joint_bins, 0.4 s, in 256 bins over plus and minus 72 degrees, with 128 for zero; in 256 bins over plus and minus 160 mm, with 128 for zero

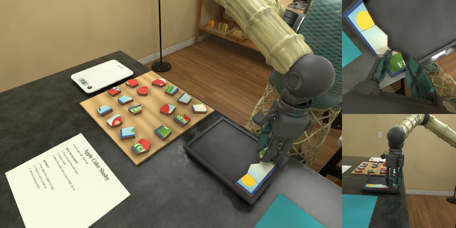R joints 125 23 59 99 -60 -72 -60, 731 -2 43, 1 0 -100, -85 -53 -1, 46. Torso joints 593. Camera 1183 5 505, -58 -46 -68, -62 78 0

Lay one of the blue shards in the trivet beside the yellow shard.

128 128 128 128 128 128 128 139 128
